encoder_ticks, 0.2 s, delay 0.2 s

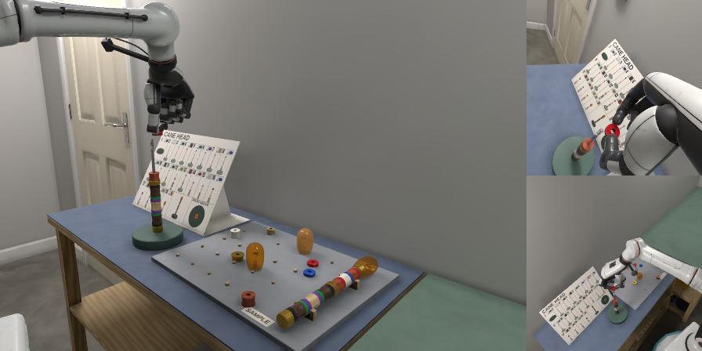R joints -17 3 83 4 82 -62, 535 275 302, -12 7 -99, 59 81 -1, 9, tips 24 44 155, 25 85 157, 9 63 94, -14 59 83, -31 57 76. Torso joints 328. Base. Camera 220 -689 429, 54 80 -24, 83 -56 0
1854,2078,2993,2099,2984,1346,9,24,44,155,25,85,157,9,63,94,-14,59,83,-31,57,76,328,0,0,2048

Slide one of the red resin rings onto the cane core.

1842,2066,3018,2110,2974,1361,0,24,47,153,25,82,156,9,63,94,-14,59,83,-30,58,75,328,0,0,2048
